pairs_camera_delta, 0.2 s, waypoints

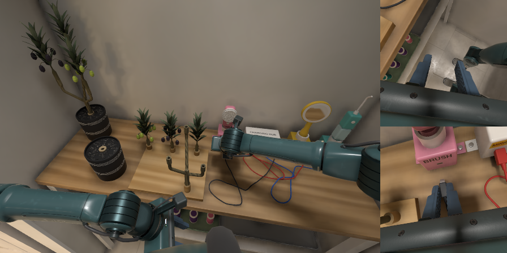R 135 83 714, 8 20 98, 99 12 -10, 12. L -14 280 472, 55 58 60, 11 66 -74, 42. Base. Head 8 42. Camera 580, 0 -74 -67

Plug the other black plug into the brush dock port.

R: position x=+1 y=-1 z=+1 rotation rx=+0.0 ry=+0.1 rz=+0.1 grip=-12 | L: position x=+0 y=+0 z=+0 | base forward=+0 left=+0 turn_left=+0.0
